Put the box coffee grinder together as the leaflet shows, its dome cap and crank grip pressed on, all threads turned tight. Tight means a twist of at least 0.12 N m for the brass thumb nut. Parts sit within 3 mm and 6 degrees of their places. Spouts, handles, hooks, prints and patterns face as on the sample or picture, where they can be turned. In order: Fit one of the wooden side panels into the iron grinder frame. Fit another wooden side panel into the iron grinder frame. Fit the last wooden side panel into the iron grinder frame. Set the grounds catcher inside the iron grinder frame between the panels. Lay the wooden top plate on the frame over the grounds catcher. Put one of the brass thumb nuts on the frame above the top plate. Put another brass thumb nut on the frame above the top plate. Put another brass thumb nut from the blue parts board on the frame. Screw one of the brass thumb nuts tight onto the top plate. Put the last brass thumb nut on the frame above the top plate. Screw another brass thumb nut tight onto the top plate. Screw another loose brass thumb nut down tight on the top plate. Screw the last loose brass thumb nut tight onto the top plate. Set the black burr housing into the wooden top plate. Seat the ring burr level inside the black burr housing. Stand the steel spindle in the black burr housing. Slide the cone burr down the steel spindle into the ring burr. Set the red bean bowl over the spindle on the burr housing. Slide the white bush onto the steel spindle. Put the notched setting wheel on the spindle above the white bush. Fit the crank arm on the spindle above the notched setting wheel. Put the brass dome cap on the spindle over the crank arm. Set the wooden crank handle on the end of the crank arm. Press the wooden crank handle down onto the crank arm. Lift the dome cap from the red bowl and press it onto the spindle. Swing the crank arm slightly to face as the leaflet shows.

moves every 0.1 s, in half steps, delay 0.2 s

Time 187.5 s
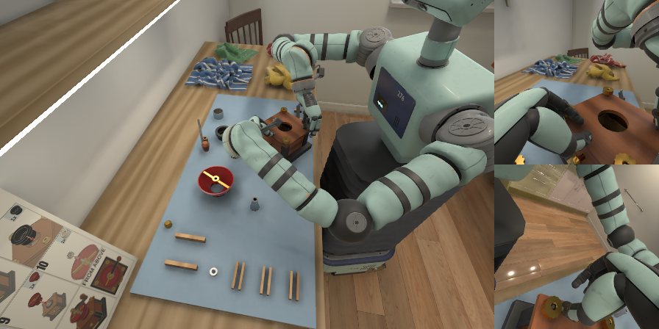C550 R547620388500600500531500405012t511524603i513561605m505536562e535597479 L519621387565568534544503410004t515469603i515443606m505463559e556615310

R499502484t504481501
R492502498t504484500
R485500519t503489500
R491498530t501497500
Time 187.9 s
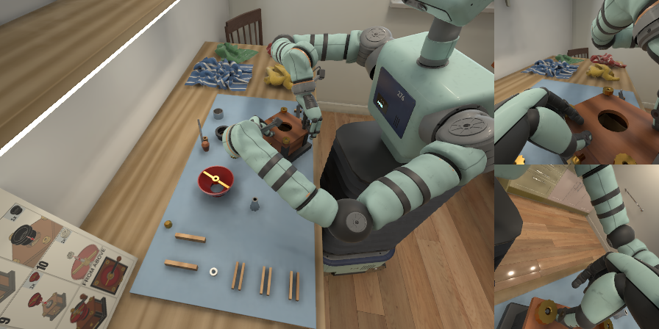C550 R547620386500600500531500405022t513514605i513561605m505536562e534597477 L519621387565568534544503410004t515470603i515443606m505463559e556615310

R503498532t498502500i500498500
R517498527t497511500i500497500
R523498519t498513500
R514498510t499512500
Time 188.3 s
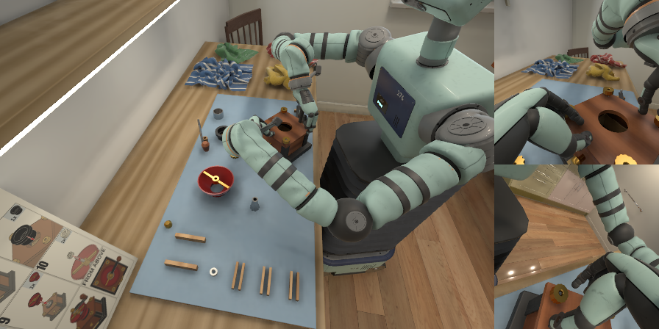C550 R546620393500600499531499405030t514506605i513560605m505536562e536597483 L519621388565568534544503410004t515470603i515444606m505463559e556614310

R504498502t500502500i500497500
R502498498t500508498i501489498m500500499
Rt500504500i500497501m500500501
Rt500505500i500499501m500500501
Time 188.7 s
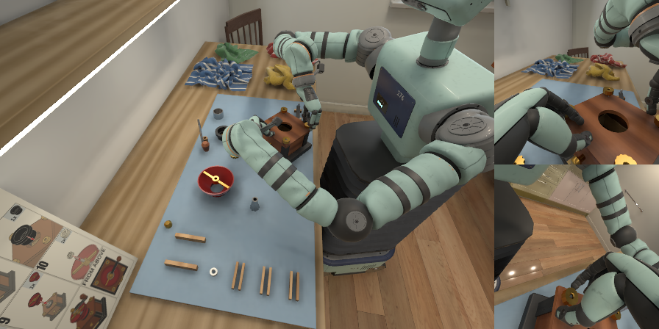C550 R549620395500600500531500405017t513517605i513558605m505536562e537597486 L519621388565568534544503410004t515470603i515444606m505463559e556614310

Rt500503500i500503500
Rt500504500
Rt500504500i500502500
Rt500504500
Rt500504499i500495499m500500499
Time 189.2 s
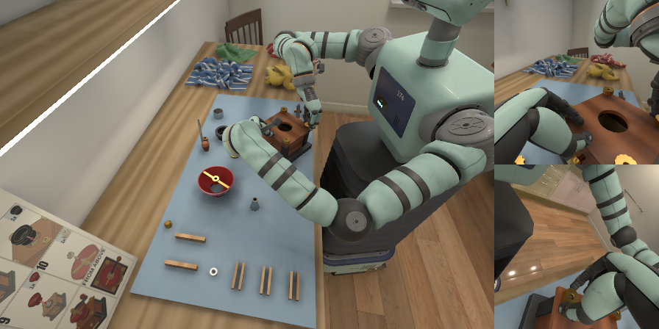C550 R549620395500600500531500405010t513523604i513556605m505536563e537597486 L519621388565568534544503410004t515470603i515444606m505463559e556614310

Rt501511496i502487496m500500498
Rt502519493i503480493m500500497
Rt502521492i503481493m500500497
R500498496500506500500t502521492i503481493m500500497
R502498498500540500500m500500497e504492512
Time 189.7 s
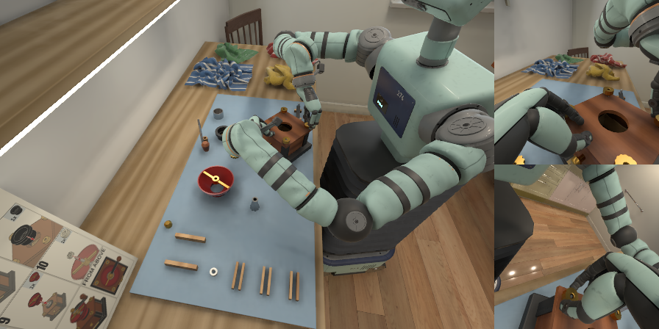C550 R549620395500600500531500405006t513526604i513553604m506536560e537597486 L519621388565568534544503410004t515470603i515444606m505463559e556614310

R502498498502576500500
R502498496502592500500m500500497e498454508
R502498496500590500500
R502498496498556500500t508520492m500500497
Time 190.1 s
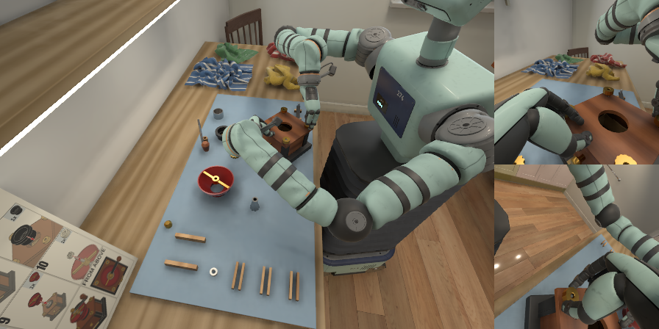C550 R549620395500600501493501400006t509526604i515553605m506536557e537594488 L519621388565568534544503410004t515470603i515444606m505463559e556614310

R500498496498520500500 L510520496
Rt511521492m500501498
hold
Rt509516495i500486495
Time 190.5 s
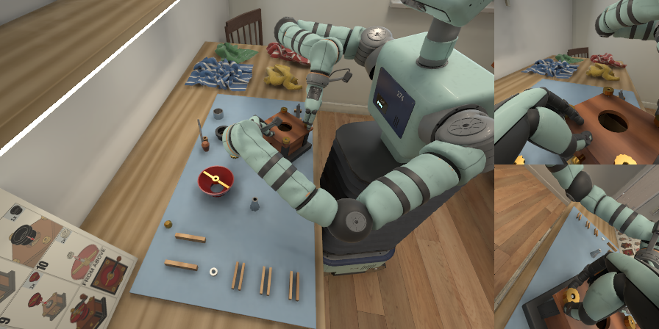C550 R549620395500600499460499408005t507526603i516552605m506536554e537586487 L519621388565568534544503410004t515470603i515444606m505463559e556615310

Rt503506499i500495499
Rt499500500i500501500m500499501
Rt499499500
Rt500499500i500502500
Rt501498500i500502500
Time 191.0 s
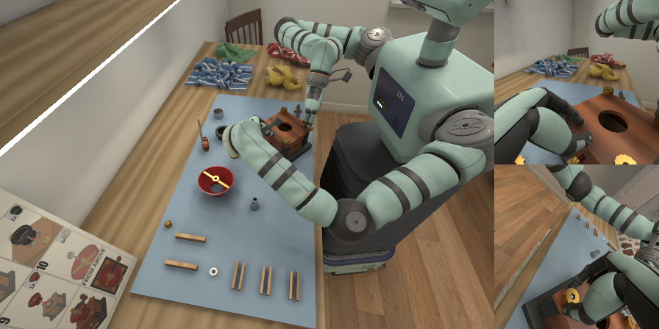C550 R549620395500600499460499408008t507525604i516553605m506537554e537586487 L519621388565568534544503410004t515470603i515444606m505463559e556615310

Rt502494500i500506500m500500501
Rt504493500i498508500m500500504
Rt504495500i497505500m500500505
Rt504498500m500500505
Rm500500504
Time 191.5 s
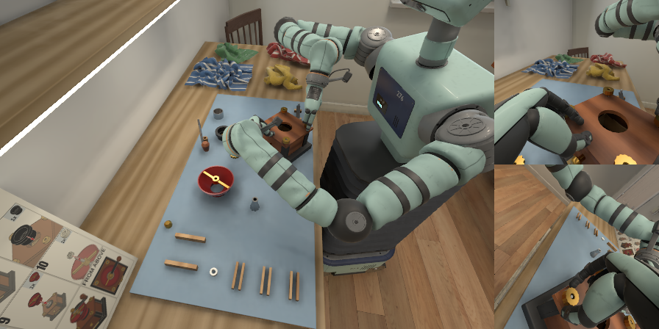C550 R549620395500600499460499408015t508520604i516559605m506536555e537586487 L519621388565568534544503410004t515470603i515444606m505463559e556615310

Rt501500501m500500503
Rt501500501
hold
hold
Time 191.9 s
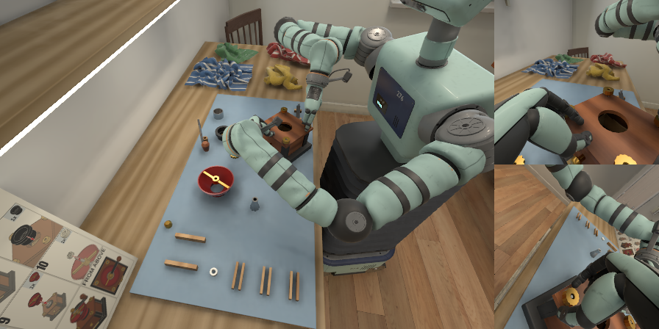C550 R549620395500600499460499408018t512518604i513561605m506536562e537586487 L519621388565568534544503410004t515470603i515444606m505463559e556615310

R498498498496496486500
R494498500491490472500
R494498502489488466500m500500501
R496500500487488466500
R496500498489488468500
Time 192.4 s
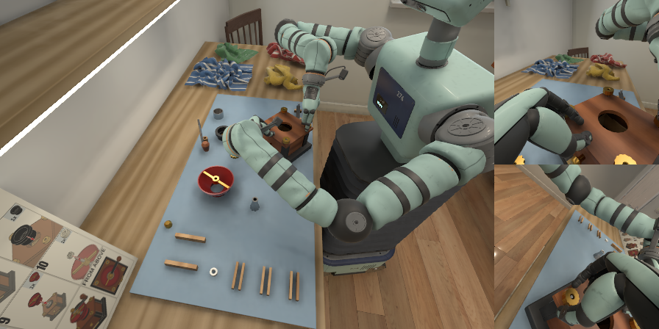C550 R549620395510599496463500407018t513518605i513561605m506536562e538589490 L519621388565568534544503410004t515470603i515444606m505463559e556615310

R496500498491488468500
R496500498491488466500
R496500498491488466500
R496500496491490468500
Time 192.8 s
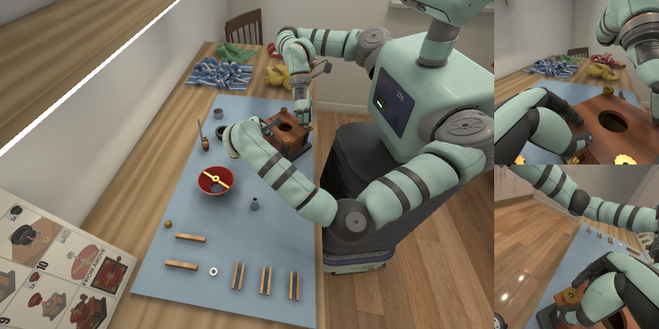C550 R548620395535593490472500404018t513518605i513561605m506536563e540597493 L519621388565568534544503410004t515470603i515444606m505463559e556615310

R496502496493490468500
R496502498495488466500
R496502498495488466500
R498502496495488466500
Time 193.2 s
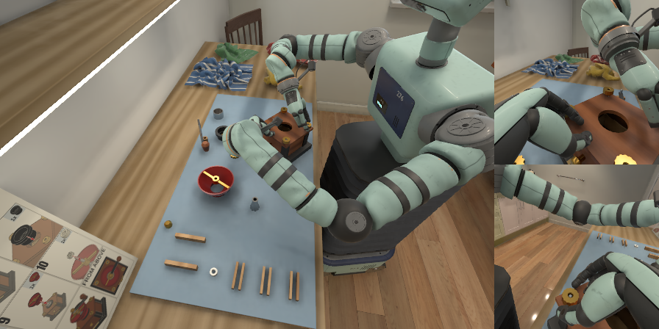C550 R548620395558580488481500402018t513518605i513561605m506536563e541604492 L519621388565568534544503410004t515470603i515444606m505463559e556615310

R498502496497490468500
R500502496499494482500
R502500496500498494500
hold
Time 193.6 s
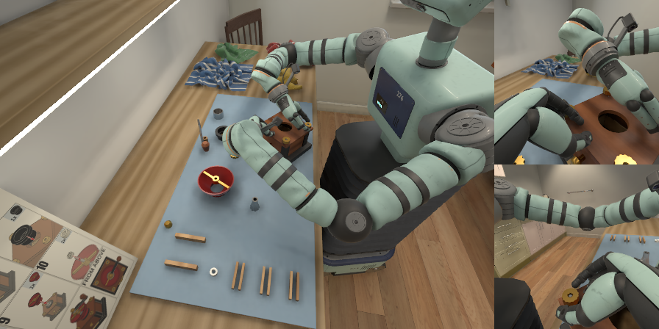C550 R548620395578562492489500401018t513518605i513561605m506536563e541610489 L519621388565568534544503410004t515470603i515444606m505463559e556615310

R500498498
Rt500504500i500499501
Ri500496501
Rt500506500i500496500
Rt500505500i500493500
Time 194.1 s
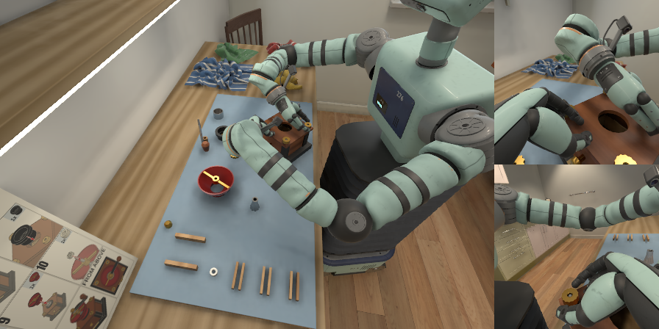C550 R548620395580560492490500400018t513518605i513561605m506536563e540610488 L519621388565568534544503410004t515470603i515444606m505463559e556615310

Rt500505500i500493500
Rt500500499i500494500
R500498498t500501499
Rt501516495i502484494m500500499
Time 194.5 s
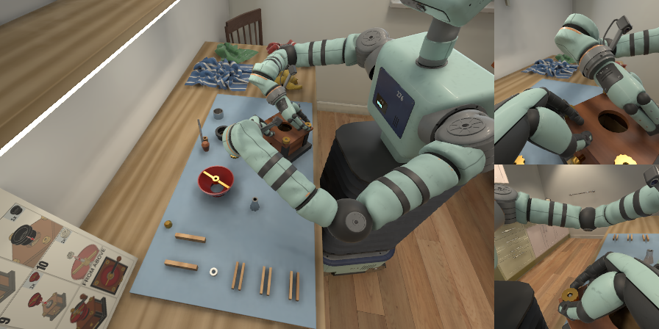C550 R548620395579560492490500400009t513524605i513555606m506536563e540610488 L519621388565568534544503410004t515470603i515444606m505463559e556615310

Rt503531487i505471485m500500497
Rt505539479i508463476
R500498500500502502500i508464477m500500497
R502498500500516502500m500500497
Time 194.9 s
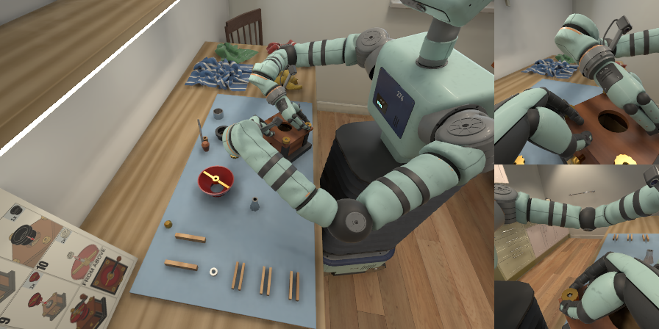C550 R548620395579560492490500400006t513525604i513552605m506536561e540610488 L519621388565568534544503410004t515470603i515444606m505463559e556615310

R502498502502530500500
R502498504500536498500m500500497
R502498502500538500500
R500498502500538500500
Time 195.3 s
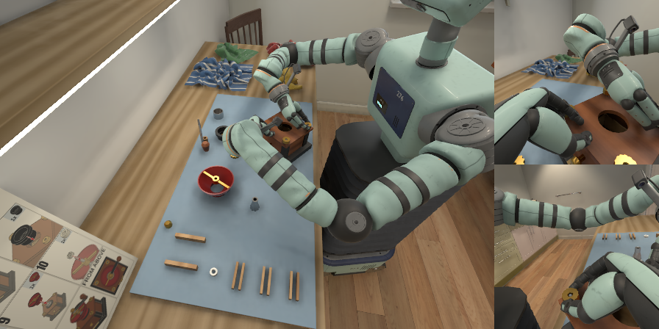C550 R548620395578561483479500402005t511526604i513552605m506536558e543610492 L519621388565568534544503410004t515470603i515444606m505463559e556615310

R502498502500538500500t508537480m500500497e525498539
R502500502500538500500
R502500502500536500500
R500500500500524500500
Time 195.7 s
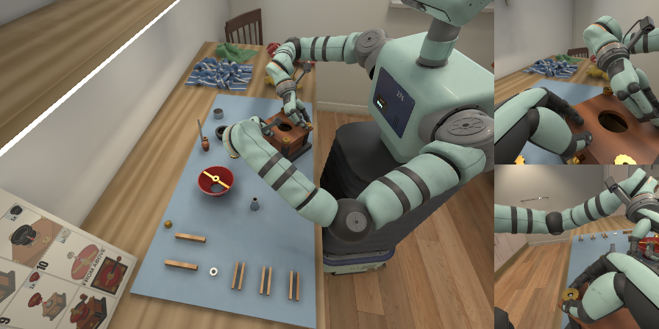C550 R548620396568561460449500414005t510527604i514553606m506536555e548609502 L519621388565568534544503410004t515470603i515444606m505463559e556615310

Rm500501499
R500498498
hold
hold
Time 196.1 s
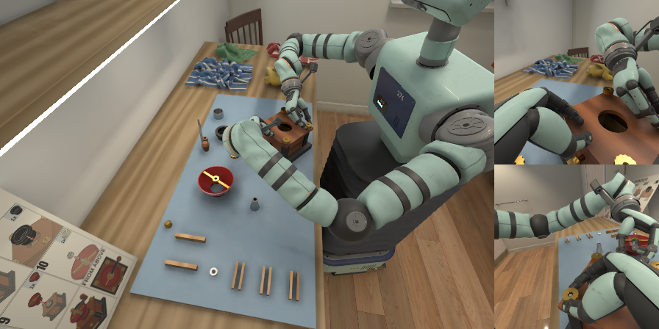C550 R548620396562561451438501422006t510527604i514553606m506537553e551607506 L519621388565568534544503410004t515470603i515444606m505463559e556615310

Rt507529487i505470485
Rt502510497i501489497
Rt500499500i500501500
hold
Rt500498500i500501499
Rt500498500i500501500
Rt500494500i500505500m500500502
Rt502491500i500508499m500499505
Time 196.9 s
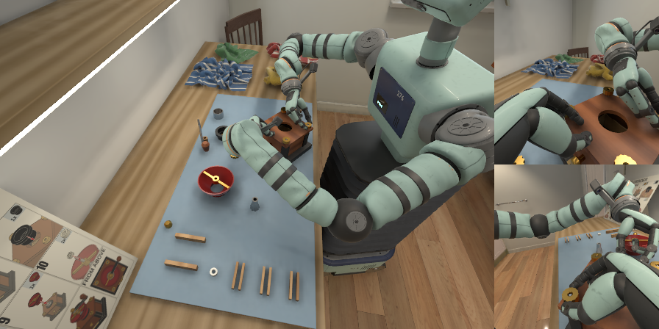C550 R548620396562561451438500422010t510524604i514556606m506537553e551607506 L519621388565568534544503410004t515470603i515444606m505463559e556614310

Rt502493500i499505499m500500505
Rt502497501i499502500m500500505
Rm499500505
Ri500499500
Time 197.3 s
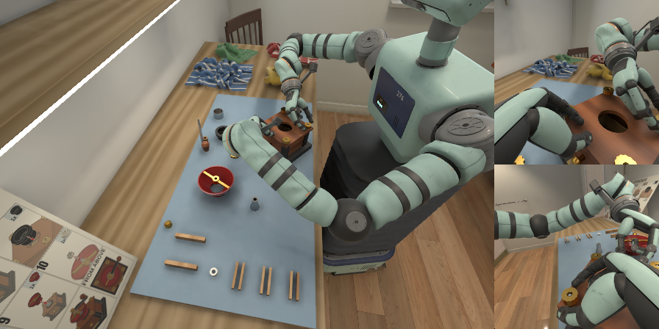C550 R548620396562561451438500422020t512517604i513562605m506537557e551607506 L519621388565568534544503410004t515470603i515444606m505463559e556614310

Rt500501500m500500503
hold
Rm500500501
R500498498500498500500
R500500496500484500500
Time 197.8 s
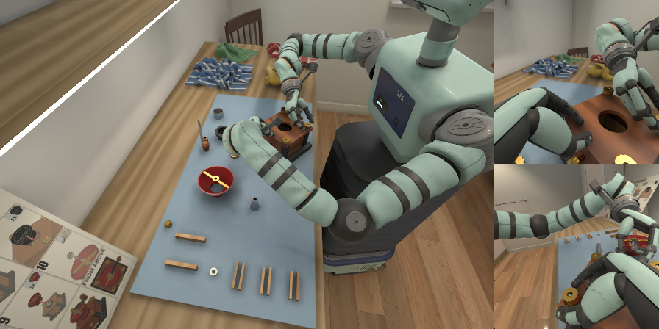C550 R548620396562561451438500422019t512517605i513561605m505537562e551607506 L519621388565568534544503410004t515470603i515444606m505463559e556614310

R500500492500470500500
R498498492500464500500
R498498492500462500500
R500498492500462500500
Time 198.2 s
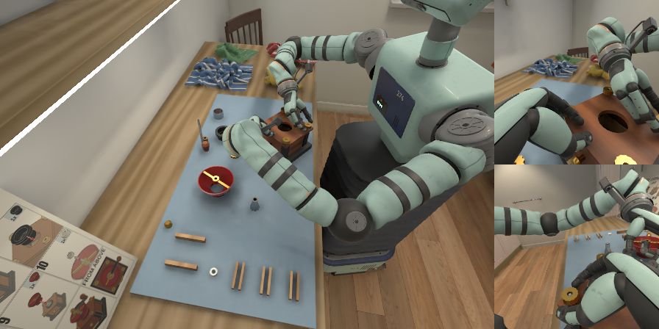C550 R548621396568561458447500415019t512518605i513561605m505537562e549609503 L519621388565568534544503410004t515470603i515444606m505463559e556614310

R500498494500462500500
R500498494500462500500
R500498492500466500500
R500498494502480500500
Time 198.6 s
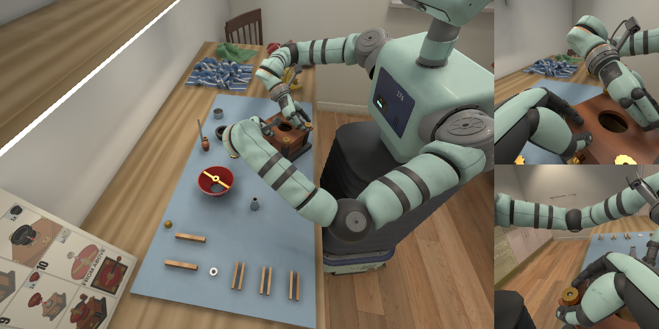C550 R548621396577560479474500403019t512518605i513561605m505537562e544611494 L519621388565568534544503410004t515470603i515444606m505463559e556614310

hold
hold
R502498498500500500500
Rt500503500i500498500
Rt500504499i500496499
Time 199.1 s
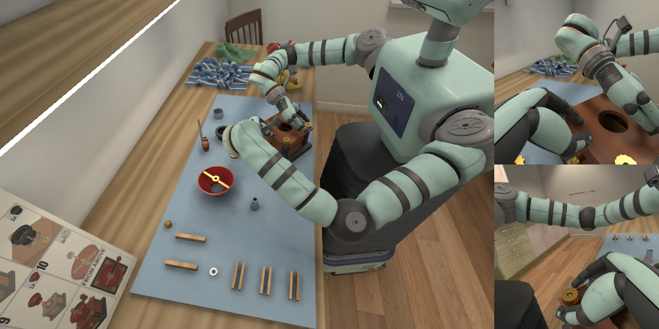C550 R548621395579560492490500400019t512518605i513561605m505537562e541610488 L519621388565568534544503410004t515470603i515444606m505463559e556614310

Rt501515497i501486497m500500498
Rt500504500i500496500m501500500
Rt500502501i499501501m500500501
Rt501510497i501490497m500501500
Rt503525490i504475490m500500498
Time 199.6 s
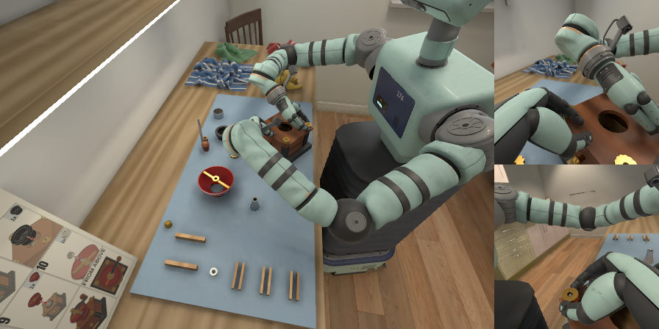C550 R548621395579560492490500400009t513524604i513555604m505536561e541610488 L519621388565568534544503410004t515470603i515444606m505463559e556615310

Rt505535481i507466481m500500497
R500498498500502500500i506468482m500500497
R502498500500516500500t504535481i506466481m500500497
R502498500500530500500
R502498502500536500500m500500497
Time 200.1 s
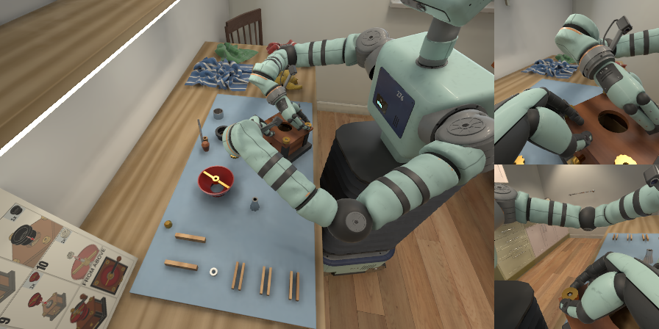C550 R548621395579560492490500400006t514526604i513553604m506537560e541610488 L519621388565568534544503410004t515470603i515444606m505463559e556615310

R502498502500538500500
R502498502500538500500
R502498500500536500500i506466479m500500498
R502498500500536500500
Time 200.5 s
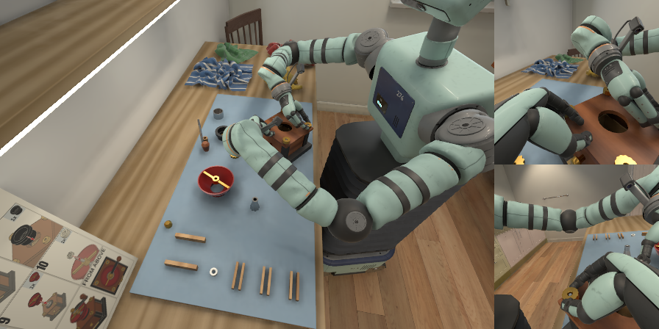C550 R548621396575560474468500405005t512527603i514553605m506537557e546610498 L519621388565568534544503410004t515470603i515444606m505463559e556614310

R500500500500536500500
R500500498500524500500m500501498
hold
Rt510532483i506465479
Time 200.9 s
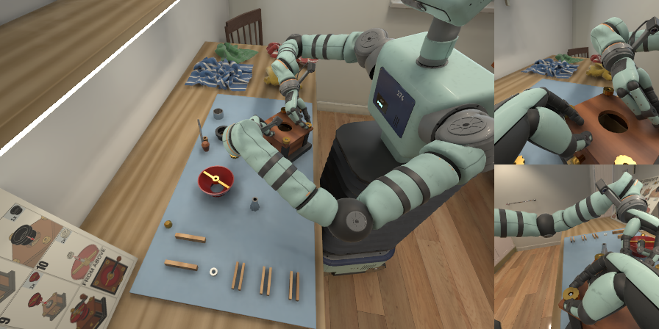C550 R548620396564561453441500420004t509529603i514554605m506537554e550607506 L519621388565569534544503410004t515470603i515444606m505463559e556614310

hold
hold
Rt505517493i502480492
Rt499500500i501500500
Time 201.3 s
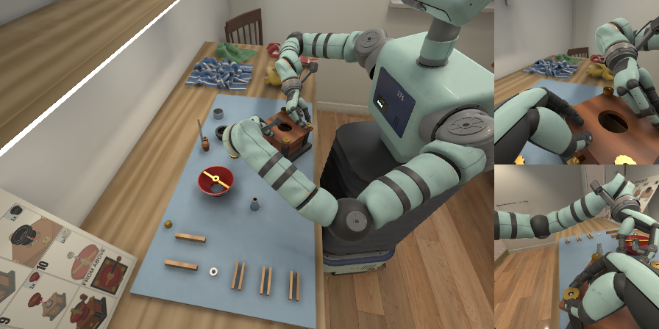C550 R548620396562560451438500422005t509529603i514554605m506538553e551606507 L519621388565568534544503410004t515470603i515444606m505463559e556614310

Rt500499500i501501500
Rt500499500i501502500
Rt501499500i500502500
R500500496t500498500i500502500
Rt501492501i499505500m500499504
